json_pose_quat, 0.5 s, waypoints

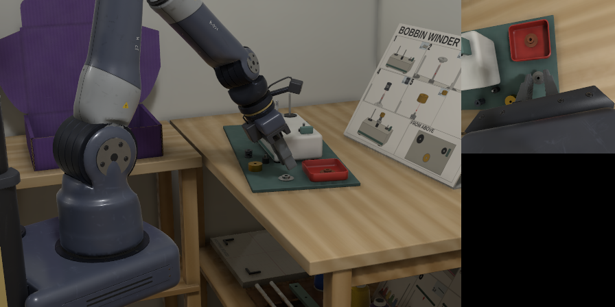R 473 -38 850, 42 -17 -89, -39 -92 -1, 24. Base. Camera -562 -1095 1337, 61 73 -30, 76 -65 -2
{"arm": {"position": [0.473, -0.038, 0.850], "rotation": [0.044, 0.953, -0.192, 0.232], "gripper": 0.024}, "base": [0.000, 0.000, 0.000]}

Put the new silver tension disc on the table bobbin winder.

{"arm": {"position": [0.475, -0.035, 0.827], "rotation": [0.044, 0.953, -0.192, 0.230]}}
